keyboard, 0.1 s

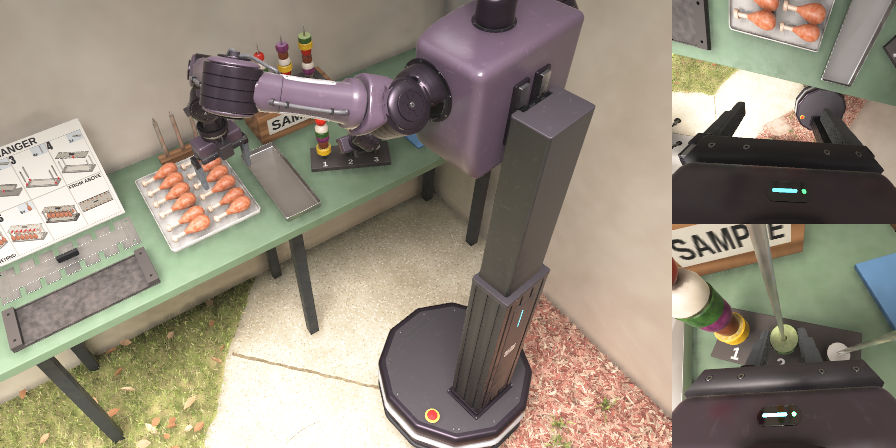R -38 1187 1343, -25 71 66, 93 0 36, 39. L -331 952 1000, 0 100 0, 78 0 63, 110. Base. Camera 1245, -5 76 65, 100 7 0

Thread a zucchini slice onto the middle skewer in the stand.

R> z16
